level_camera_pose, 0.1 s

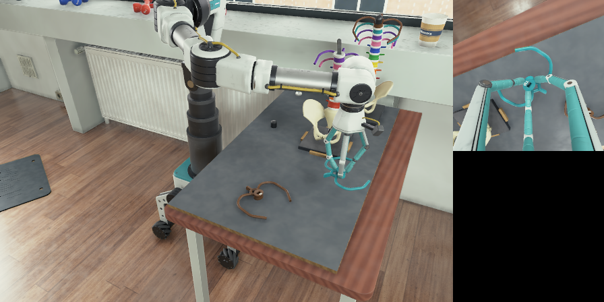R 305 630 827, 1 100 2, -99 1 -15, 25, tips 0 -16 198, 19 10 199, -17 9 199. Base. Camera 1451, -2 55 83, 100 4 0
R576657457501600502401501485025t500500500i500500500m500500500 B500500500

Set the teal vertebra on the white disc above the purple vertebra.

R576648461503600506400503503010t500509497i484491494m515493495
